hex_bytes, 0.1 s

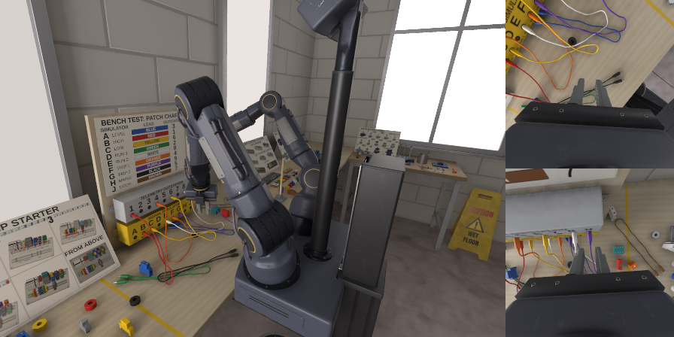R -254 433 1126, -32 93 19, 51 0 86, 20. L -175 476 874, 0 95 30, 100 0 -1, 21. Base. Camera 679, 1 32 95, 100 -4 0

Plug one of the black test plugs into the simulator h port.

800800800800800800D217FE8608337BF80F8CDD00800800800
